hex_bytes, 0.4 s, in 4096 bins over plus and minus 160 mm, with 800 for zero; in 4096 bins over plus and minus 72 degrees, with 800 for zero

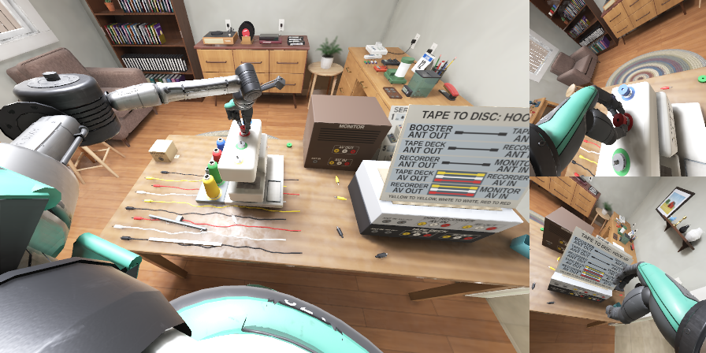R 475 99 62, 5 99 13, 33 -14 93, 44, tips 16 17 125, 24 76 125, 6 76 125, -10 40 66, -21 39 59. L -79 380 552, -2 100 0, 45 1 -89, 21, tips 15 -27 124, 24 -60 125, 6 -65 125, -9 -40 59, -21 -40 53. Base. Head 20 48. Camera 643, -1 77 64, 100 2 0

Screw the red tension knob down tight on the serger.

8008008008008008008A98008008008008008008008008008008008008008008007FE8238027FC7EFCF8F107FF7EA7FF8008008008008008007F47F17E77FC7F57F1800800800800800
